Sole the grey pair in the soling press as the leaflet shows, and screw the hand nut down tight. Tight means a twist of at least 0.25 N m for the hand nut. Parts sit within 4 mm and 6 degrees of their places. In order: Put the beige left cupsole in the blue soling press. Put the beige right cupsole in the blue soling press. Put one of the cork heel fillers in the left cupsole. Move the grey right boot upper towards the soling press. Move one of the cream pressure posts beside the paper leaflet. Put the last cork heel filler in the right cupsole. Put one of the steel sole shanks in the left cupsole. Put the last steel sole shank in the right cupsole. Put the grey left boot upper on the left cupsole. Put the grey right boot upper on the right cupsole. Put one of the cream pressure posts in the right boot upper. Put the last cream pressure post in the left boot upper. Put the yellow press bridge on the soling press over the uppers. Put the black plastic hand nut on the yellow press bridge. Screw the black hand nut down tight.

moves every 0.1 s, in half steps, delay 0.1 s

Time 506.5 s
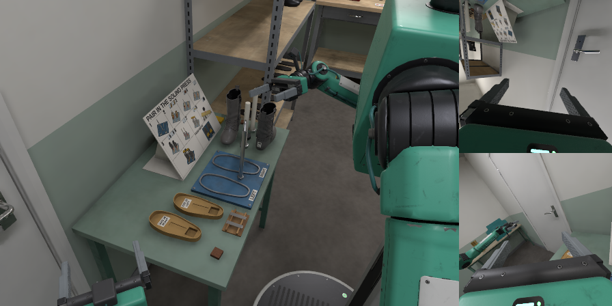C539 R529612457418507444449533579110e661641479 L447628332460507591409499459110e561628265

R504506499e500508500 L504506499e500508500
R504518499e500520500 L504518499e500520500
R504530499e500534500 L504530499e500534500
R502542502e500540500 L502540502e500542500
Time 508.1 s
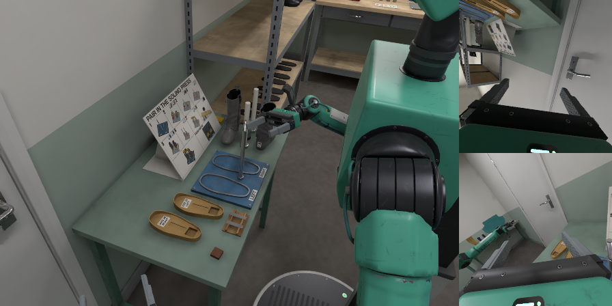C539 R529644457418507444449533579110e662669478 L447660333460507591409499459110e561658266

R502538502e498540500 L504536499e500540500
R502536500e498542502 L502534502e500540498
R504528499e495542507 L502526502e499536494
R504516501e497528505 L502514500e499524496
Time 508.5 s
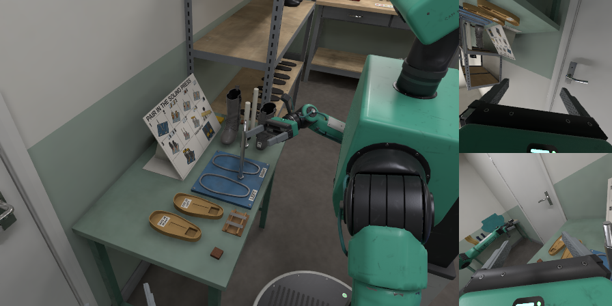C539 R529652457418507444449533579110e662678478 L447668333460507591409499460110e561667266

R502504502
hold
hold
hold
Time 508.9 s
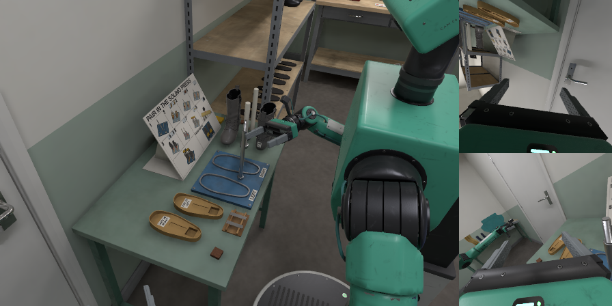C539 R529653457418507444449533579110e661682479 L447669332460507591409499460110e561670265

hold
E495500
E474500
E444500
E418500
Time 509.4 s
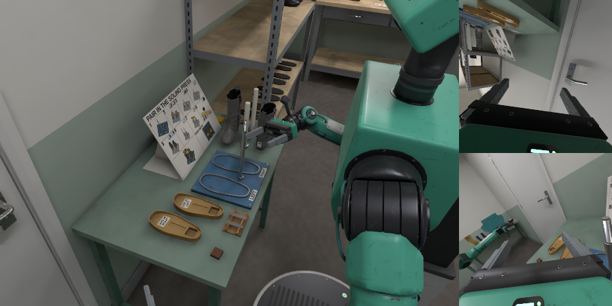C539 R529653457418507444449533579110e661682479 L447670333460507591409499460110e560670265

E410500
E423500
hold
hold
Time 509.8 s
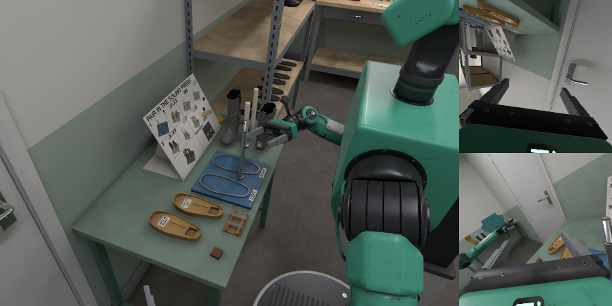C539 R529653457418507444449533579110e661682479 L447670333460507591409499460110e560670265

hold
hold
hold
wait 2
R508510511502502493483 L508506524495498494487
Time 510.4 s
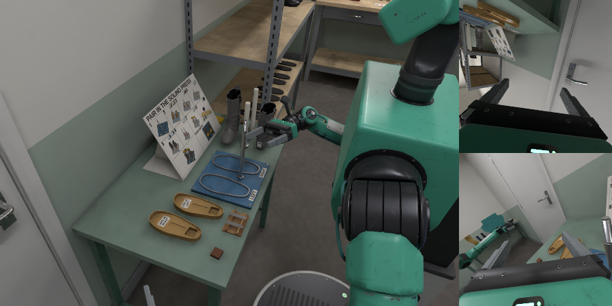C539 R529654457418507444449533579110e661682479 L447670333460507591409499460110e560670265

R517524522505506484500 L513516550489494488500
R524536535509508476500 L517524575483492480500
R528544544511510472500 L520530590479490476500
R527544545511512472500 L520532590480488477500
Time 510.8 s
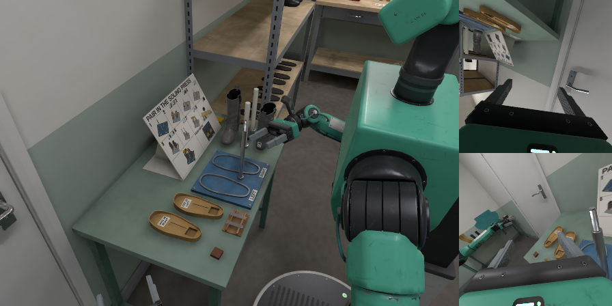C539 R532658462417518447456535582093e665678482 L449673342457517589410504456097e559665261

R526542541510512473500 L518528584482488479500
R522538536510512473500 L518526574483488480500
R520534533508510477500 L518522564485490484500e433466498
R520528530508508481500 L516518561486492485500
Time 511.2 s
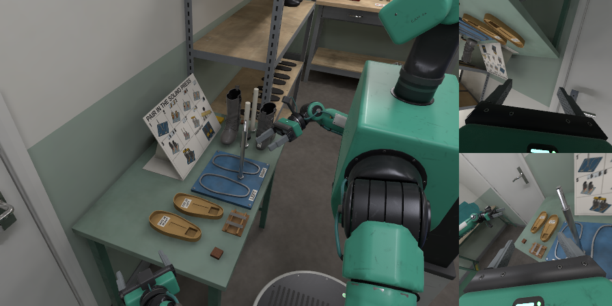C539 R537668471419539457471537588093e670673486 L453680361454536581416512448097e543648252

R524530532509510478500 L515518566485490484500
R527538540511514474500 L514524582481486482500
R531546547513516470500 L514530595479482478500
R533550550513516470500 L516530601478480477500
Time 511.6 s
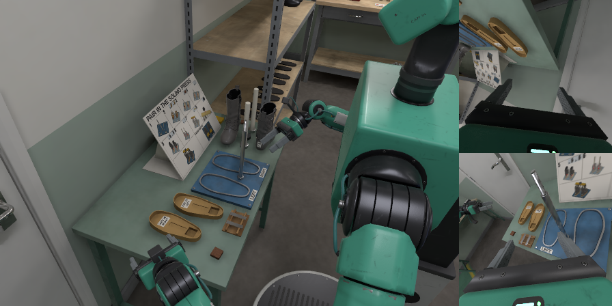C539 R542675478424555466484535592093e673670488 L456685376454551573422516440097e540665265

R533548550513516470500 L519528601478480477500
R535546549514518469500 L519528598477480480500
R536546548514518469500 L521528597477480480500
R536546548514518469500 L521530597477480480500
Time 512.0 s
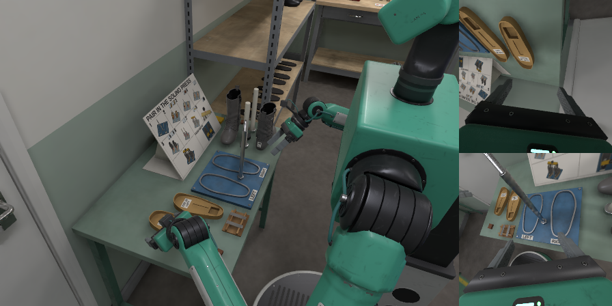C539 R548686489435574481503527596093e674668490 L459692398454569556435517426097e534683295

R535544549516518471500 L523530598477480480500e449510621
R535544549516520471500 L528530597478478481500e410474590
R536544548516520471500 L527530592477476482500e396456581
R535542546517520472500 L525534586476476485500e416458598
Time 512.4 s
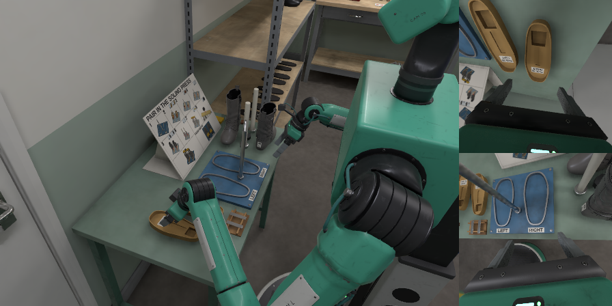C539 R556696500452588498522514597093e673667493 L464699421459584536450512414097e521685321

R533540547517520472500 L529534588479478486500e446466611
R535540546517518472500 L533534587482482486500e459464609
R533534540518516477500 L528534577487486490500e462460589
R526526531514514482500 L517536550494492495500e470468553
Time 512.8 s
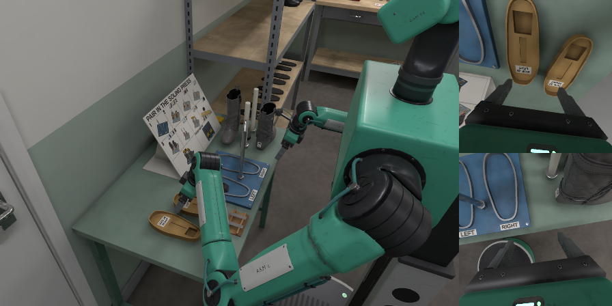C539 R563706511472595515537496593093e670668496 L470707441464592515466502406097e507677343

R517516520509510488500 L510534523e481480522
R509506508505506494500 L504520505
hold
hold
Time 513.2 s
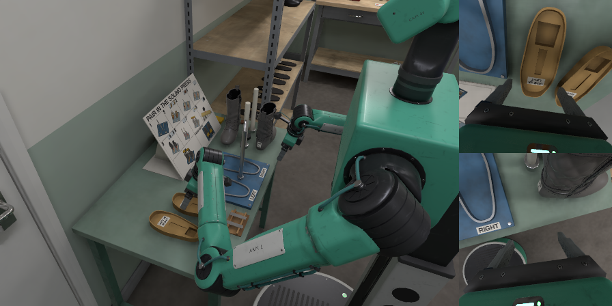C539 R567710516483596523543486589093e669668496 L473714448466593511470500405097e503672351

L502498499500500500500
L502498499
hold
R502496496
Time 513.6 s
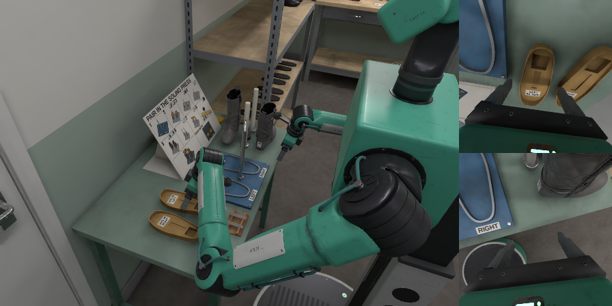C539 R567710516483596523543486589093e669668496 L473714448466593511470500405097e503672351

hold
hold
R500498497 L487498502500500500496e482484503
L470500507e466468508
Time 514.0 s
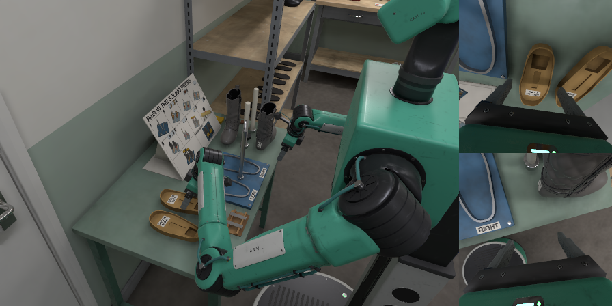C539 R567710516483596523543486589093e669668496 L473714448466593511470500405097e503672351

L456500511e461460512
L453500511501498502500e465460514
L459500509e468460511
L469500506e473466510
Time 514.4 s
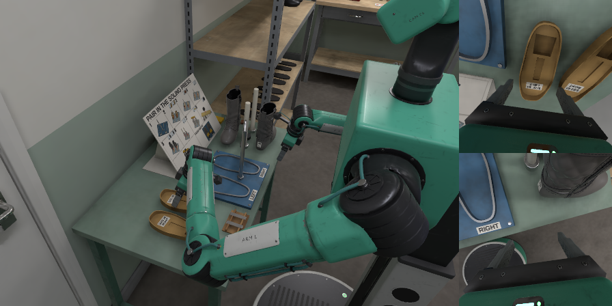C539 R567710516483596523543486589093e669668496 L463715451465593511470500404093e496664353

L483498500e484480505
L496498498
hold
L502498499
hold
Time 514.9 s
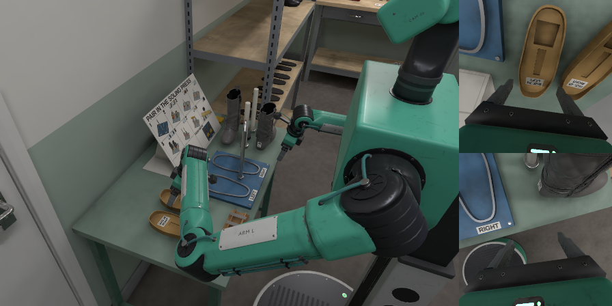C539 R567710516483596523543486589093e669668496 L460715452465593511470500404093e492660354

hold
L502498496
L502496496
hold
hold
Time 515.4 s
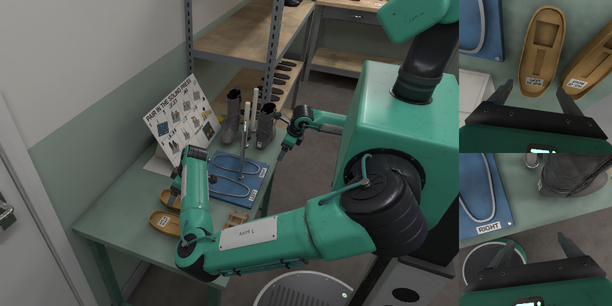C539 R567710516483596523543486589093e669668496 L460715452465593511470500404093e492660354

hold
L502512499e494492502
L503524500e490486503
L500528500e495492504
L499528498501500502500
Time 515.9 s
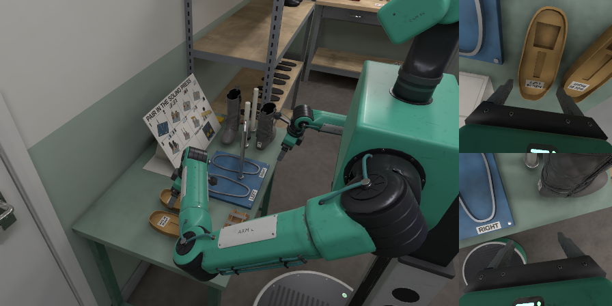C539 R567710516483596523543486589093e669669496 L461718452465593511470500404093e491658354

L503524498
L503516498
L500506497
hold
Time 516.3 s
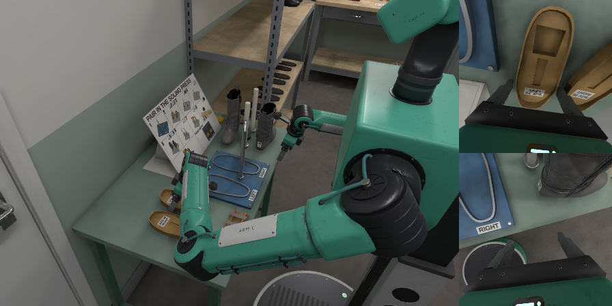C539 R567710516483596523543486589093e669669496 L460723452465593511470500404093e492659355

hold
L502498499500500500475
hold
hold
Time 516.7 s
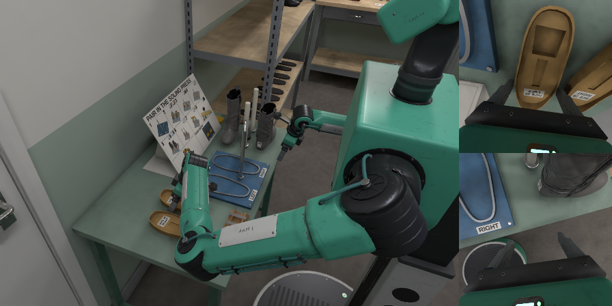C539 R567710516483596523543486589093e669669496 L460723452465593511470500404081e492660355

hold
L500492497
L500480497
L500462497
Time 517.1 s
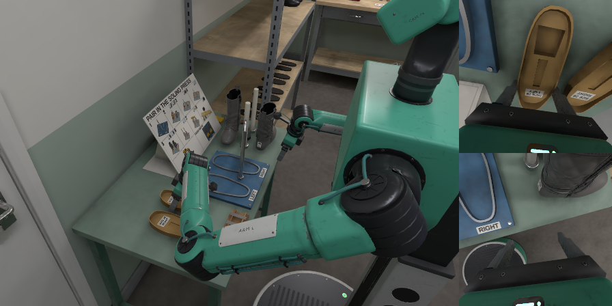C539 R567710516483596523543486589093e669669496 L460723452465593511470500404072e492659355

L502446499
L502450499
L502474499
hold
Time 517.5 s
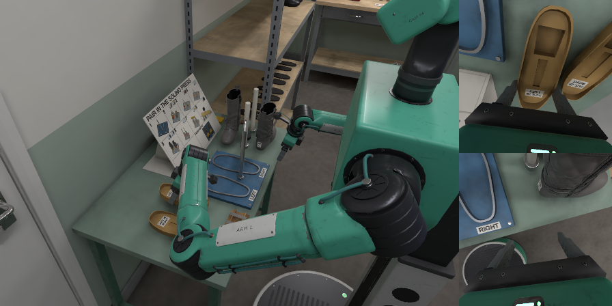C539 R567710516483596523543486589093e669669496 L460714452465593511470500405072e489657354

hold
L521492512500502500500
L548488527
L570482543500502500500
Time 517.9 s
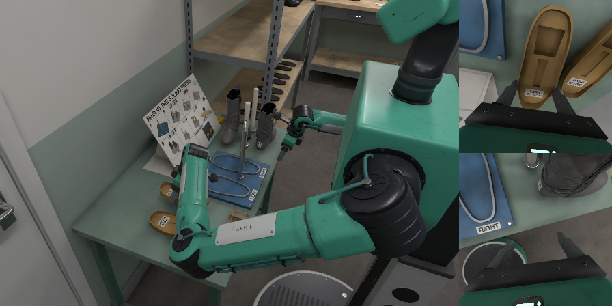C539 R567710516483596523543486589093e669669496 L462713453465593511470500405072e489656355

L583476550500504500500e510490553
L591472557500504500500e506476561
L591474557498504501500e515484566
L589492555499504498500e528496567
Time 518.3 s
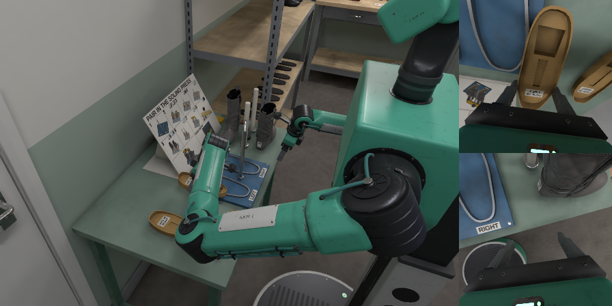C539 R567710516483596523543486589093e669668496 L479709464465593512468500405072e492655365

L580510550499504498500e523488563
L558524534e518490547
L533530518500502500500
L514520505
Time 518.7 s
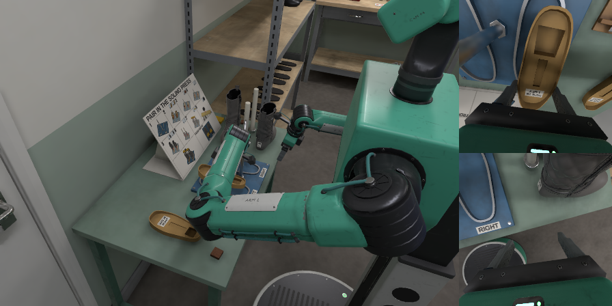C539 R567710516483596523543486589093e669668496 L495710475465593511465498406072e496653378

L504504499
hold
hold
L502512496
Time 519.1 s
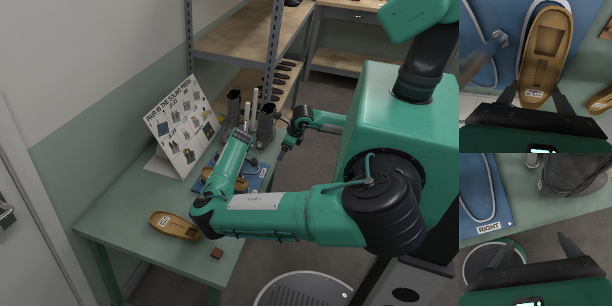C539 R567710516483596523543486589093e669668496 L497713476466593511465499406072e498654379

L502528496503498500500
L502528496
L502520496
hold
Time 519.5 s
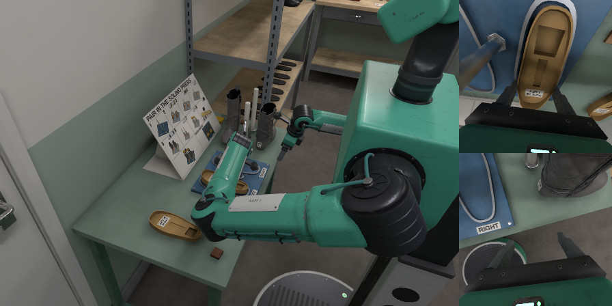C539 R567710516483596523543486589093e669668496 L497718476465593512466499406072e499656378

hold
hold
L502500499500500500519
hold
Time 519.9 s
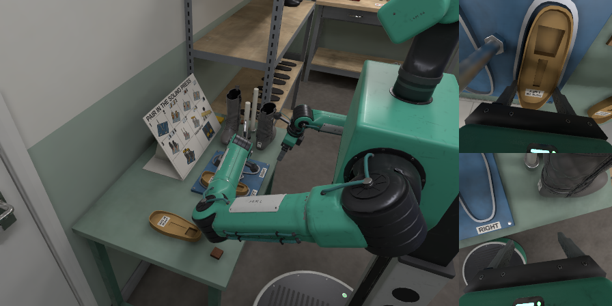C539 R567710516483596523543486589093e669668496 L498720476465593512466500406072e500656378

L502500499
hold
L499498498
L499484498
